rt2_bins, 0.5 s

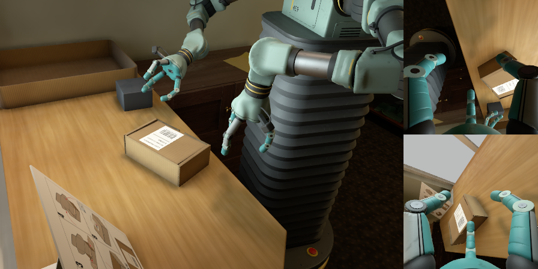R 578 -31 984, 75 54 -38, -31 -22 -93, 83, tips 0 -50 147, 43 25 146, -43 25 147. L 403 317 989, 9 -12 -99, 85 52 1, 103, tips 0 60 147, 52 -30 147, -52 -30 147. Base. Camera 723 980 1482, -26 -79 -55, -96 27 6

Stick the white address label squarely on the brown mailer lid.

1 128 128 128 128 128 128 105 128 128 128 128 128 128 128 128 128 128 128 128 128 128 128 68 128 128 128 128 128 128 128 128 128 128 128 128
